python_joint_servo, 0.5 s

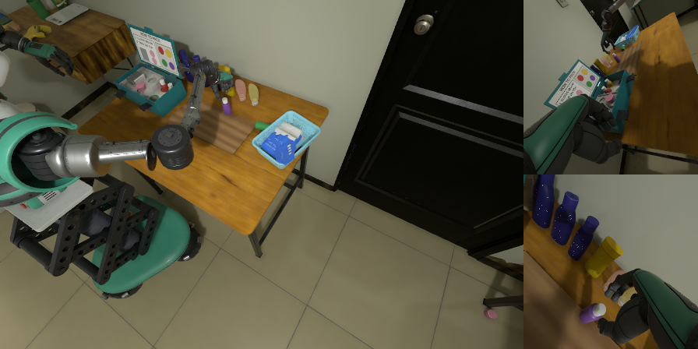R joints 85 57 -74 86 67 -55 22, 655 -292 837, 1 1 -100, 99 16 1, 36, tips 15 21 124, 24 72 125, 7 72 125, -10 40 66, -22 39 59. L joints 50 111 -45 115 147 -53 -70, 415 349 922, 9 -14 -99, -49 86 -17, 22, tips 15 -29 125, 21 -65 125, 4 -65 126, -13 -66 122, -28 -68 109. Torso joints 171. Base. Camera 31 -874 1528, 42 30 -86, 47 -88 -7
right.servo_j([1.480, 0.998, -1.284, 1.503, 1.175, -0.964, 0.391])
right.gripper.move(0.036)
right.move_thumb(0.015, 0.021, 0.124)
right.move_index(0.024, 0.072, 0.125)
right.move_middle(0.007, 0.072, 0.125)
right.move_ring(-0.010, 0.040, 0.066)
right.move_little(-0.022, 0.039, 0.059)
left.servo_j([0.866, 1.938, -0.785, 2.012, 2.568, -0.925, -1.226])
left.gripper.move(0.022)
left.move_thumb(0.015, -0.029, 0.125)
left.move_index(0.021, -0.065, 0.125)
left.move_middle(0.004, -0.065, 0.126)
left.move_ring(-0.013, -0.066, 0.122)
left.move_little(-0.028, -0.068, 0.109)
torso.move(0.171)
base.move(0.000, 0.000, 0.000)

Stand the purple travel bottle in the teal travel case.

right.servo_j([1.467, 0.998, -1.286, 1.499, 1.166, -0.948, 0.393])
right.move_ring(-0.010, 0.041, 0.066)
left.move_ring(-0.013, -0.065, 0.122)
